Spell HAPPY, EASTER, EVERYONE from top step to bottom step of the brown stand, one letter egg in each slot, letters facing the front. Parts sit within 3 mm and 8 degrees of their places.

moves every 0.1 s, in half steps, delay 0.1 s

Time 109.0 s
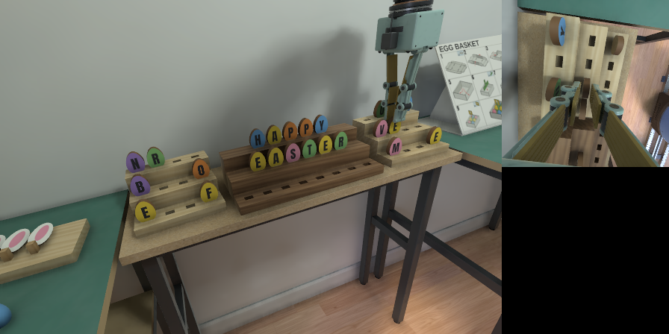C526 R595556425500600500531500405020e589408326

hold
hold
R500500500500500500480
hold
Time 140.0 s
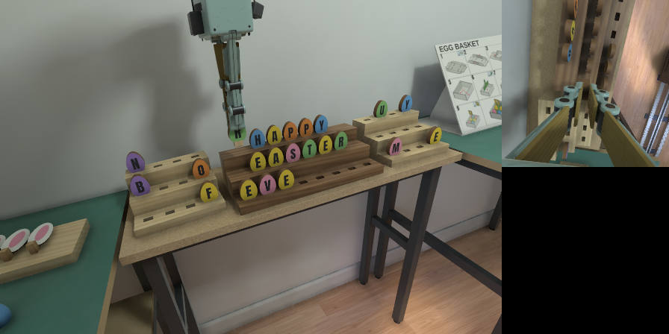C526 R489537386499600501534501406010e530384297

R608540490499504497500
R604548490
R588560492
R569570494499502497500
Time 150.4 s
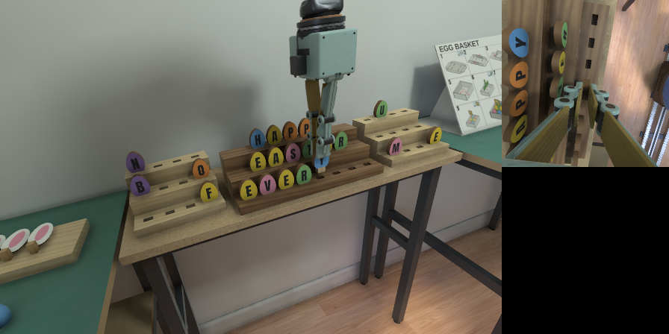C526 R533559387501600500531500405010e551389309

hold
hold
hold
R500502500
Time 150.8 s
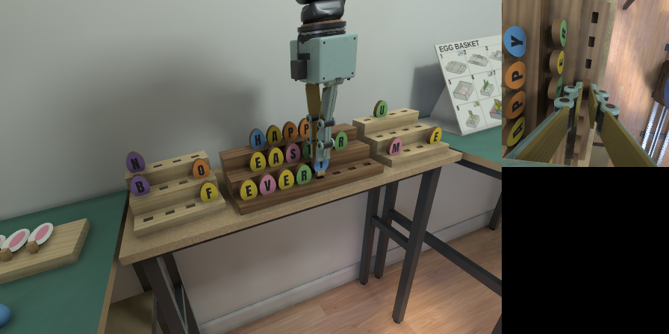C526 R533561387500600500531500405010e551389310

R500504500
R500508500
R500512500
R500512500
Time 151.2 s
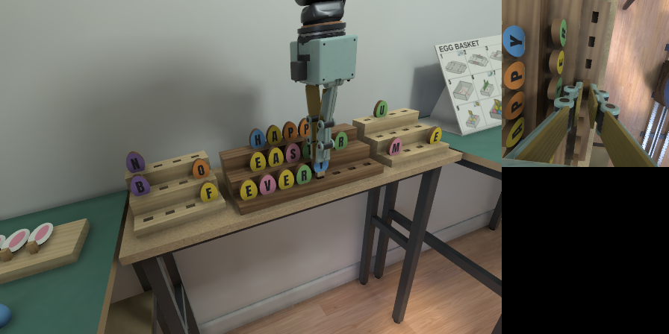C526 R533562387500600500531500405010e551390310

R500512500
R500512500
R500512500
R500512500
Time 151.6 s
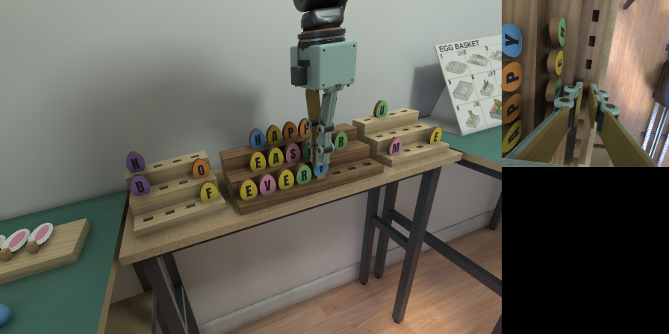C526 R533565387500600500531500405010e551391311

R500508500
R500506500500500500510
hold
R500502500
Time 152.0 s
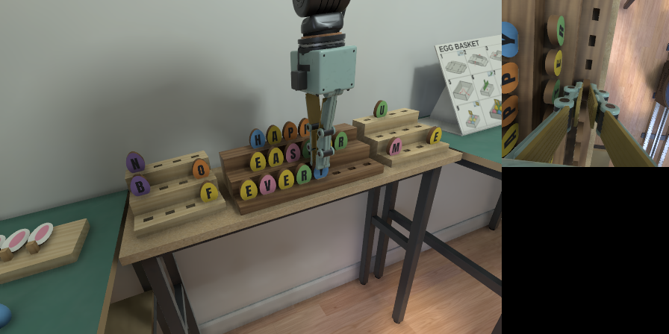C526 R533566387500600500531500405013e550392312

hold
hold
hold
hold
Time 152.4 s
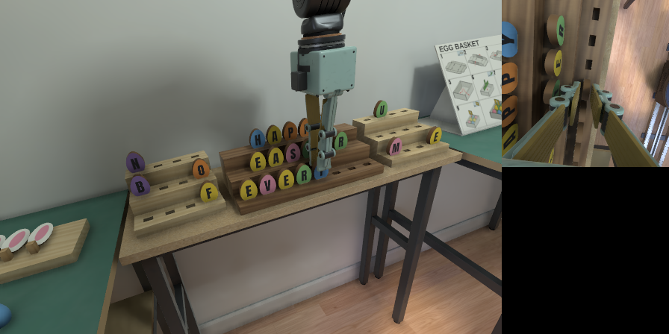C526 R533567387500600500531500405021e550393312

hold
R500488500
R500474500
R496452500
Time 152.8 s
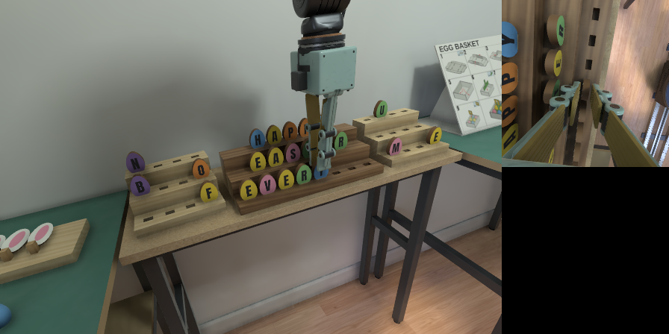C526 R533566387500600500531500405021e551392312

R486440501
R458434500
R430438500500498500500
R407448500
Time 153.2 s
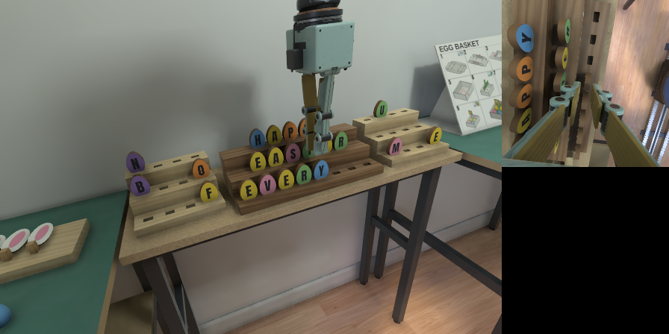C526 R529555387500600500531501405021e550386306

R396452499498496499500
R391460500
R388466501
R388470501499496502500
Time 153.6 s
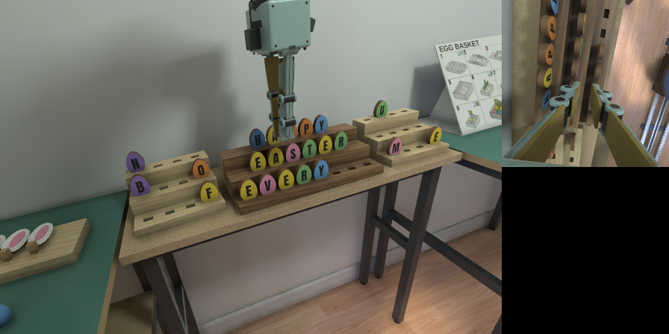C526 R509544387501600500533500406021e539384301

R386474500
R386478500501496503500
R386482500
R391492500501496503500
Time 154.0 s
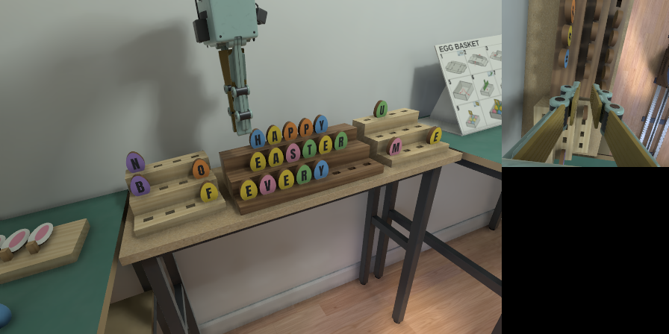C526 R486538387501600500535499406021e527387299

R400500501
R416510501501498503500
R437518500501498503500
R465522500
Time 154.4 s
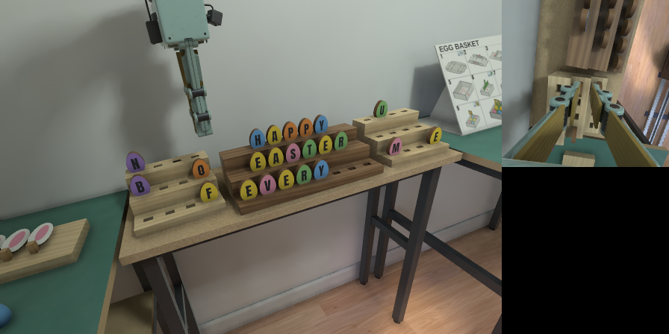C526 R465537386501600500537499407021e515394299

R486518501
R497510501
hold
hold
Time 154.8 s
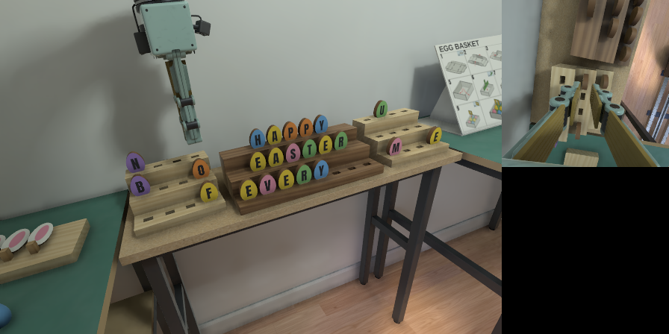C526 R460541387501600500537500407021e512397300

hold
R500510500
R500522500
R500542500
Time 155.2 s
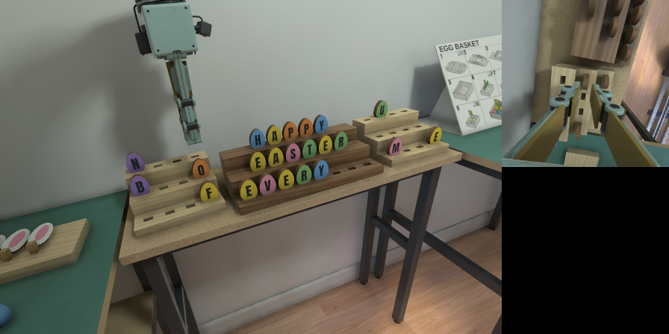C526 R460542387500600500537500407021e512397300

R500554500
R500558500
R500554500
R500538500
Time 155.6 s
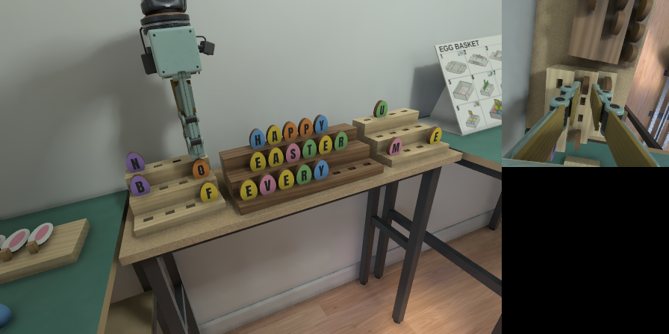C526 R460552387500600500537499407021e510402303

R500522500
R501510498
hold
hold
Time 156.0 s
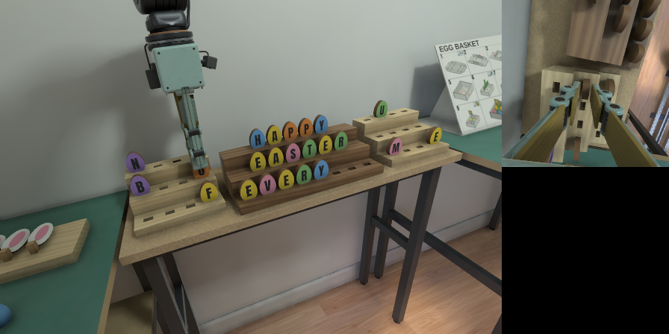C526 R460557387500600500537500407021e510404304

R500498500500500500479
hold
hold
R500502500
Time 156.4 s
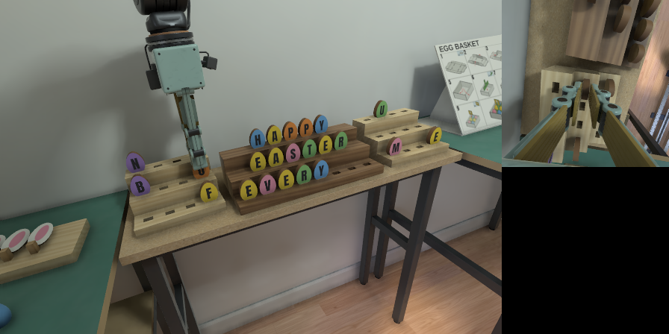C526 R460557387500600500537500407011e510404304

hold
hold
R500490500
R500478500
R504454500
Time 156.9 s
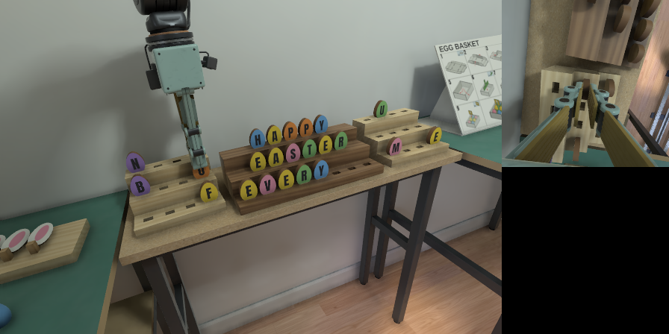C526 R460557387500600500537500407010e510404304

R511442502
R537438501
R563446503
R590458505499502502500
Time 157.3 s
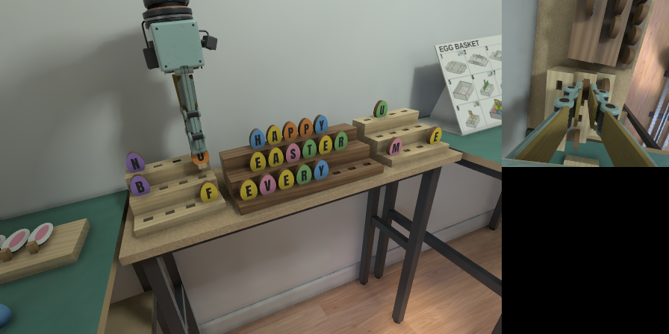C526 R463546387500600501537500407010e513397301

R606466505498504499500
R611478505
R612486504498502496500
R614492505499502497500
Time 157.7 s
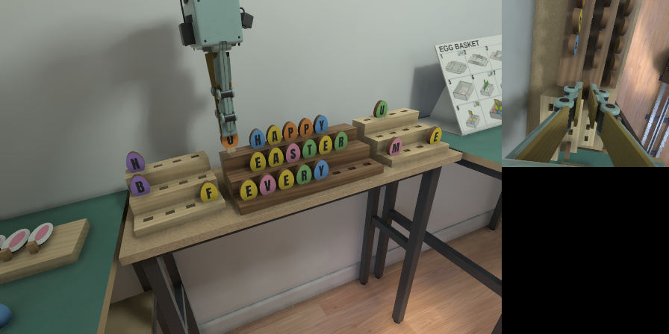C526 R480540388499600501536501407010e526388299

R615498506499504497500
R614500505
R614508505
R614514505499502497500
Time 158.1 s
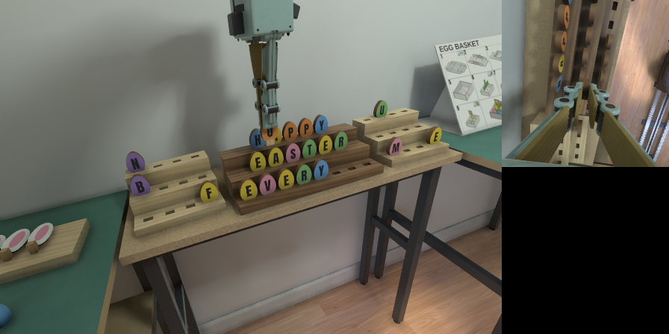C526 R507538389499600501534501406010e540382300

R612520504499504497500
R608530506
R602542505499502497500
R586556505499502497500
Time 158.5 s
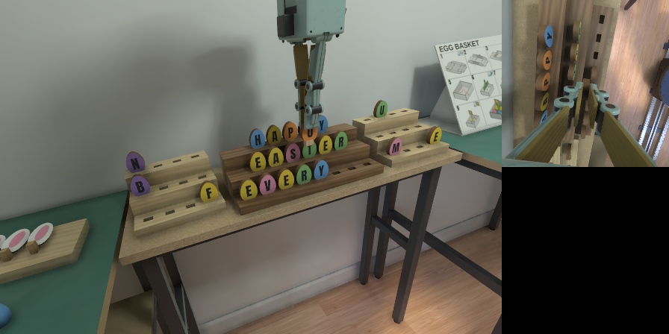C526 R527542390499600500532501405010e552381303

R564564501
R536566503
R513558501
R502540501
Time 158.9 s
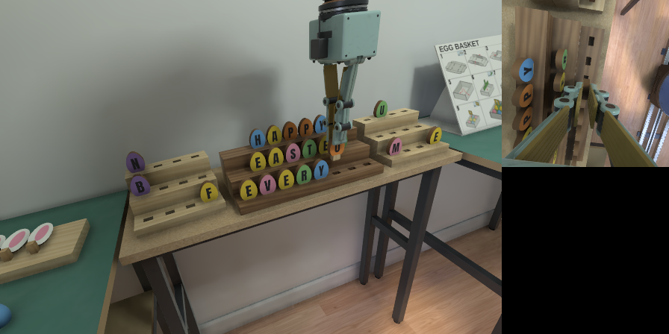C526 R544555391499600499532499405010e559387309

R499526497
R498510499
hold
R500500500
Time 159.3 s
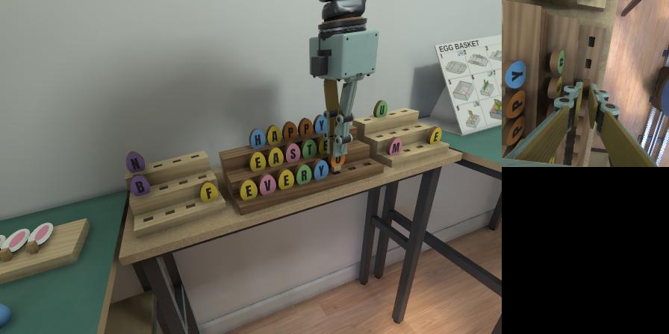C526 R544561391500600500532500405010e558390312

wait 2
R500504500
R500508500
R500512500
R501512498
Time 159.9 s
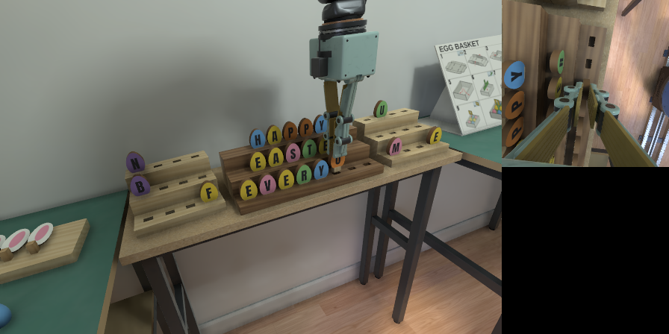C526 R544562391500600500532500405010e558391312

R500512500
R500512500
R500512500
R500512500
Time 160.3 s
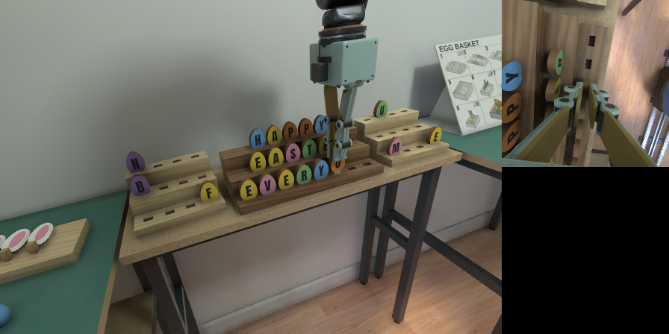C526 R544564390500600500532500405010e558392313

R500508500
R500506500500500500510
R500502500500500500509
hold
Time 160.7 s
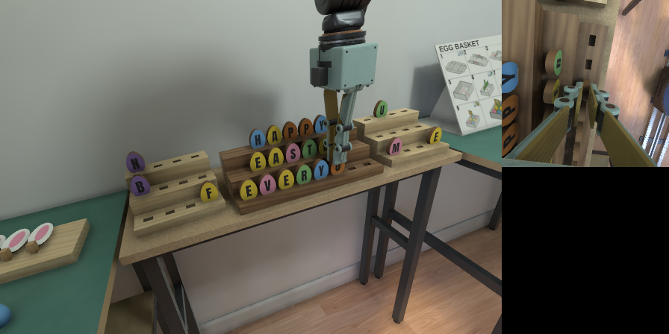C526 R544566390500600500532500405010e558393314

hold
hold
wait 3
R500488500
R500474500
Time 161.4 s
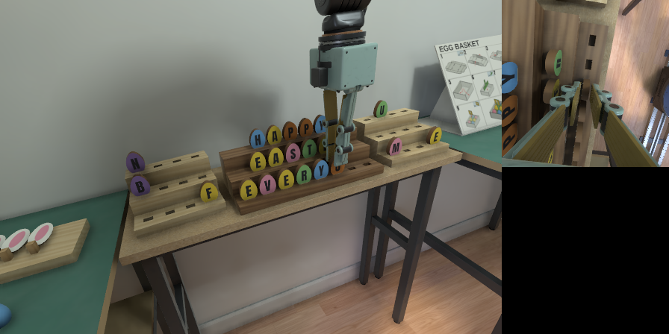C526 R544566390500600500532500405020e558393314

R496454500
R486444501
R457440498
R429444497500500500500
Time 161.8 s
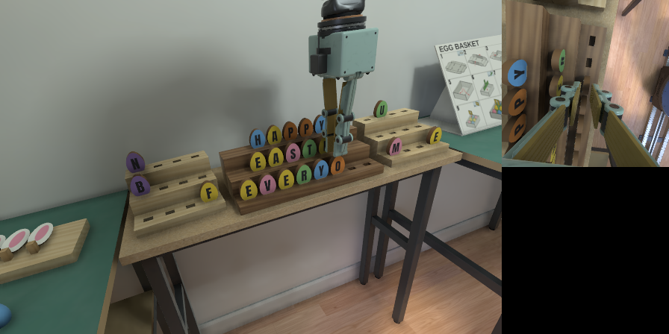C526 R543559391500600500532500405020e558389310

R404454497
R393458499500498500500
R388464496
R385470497
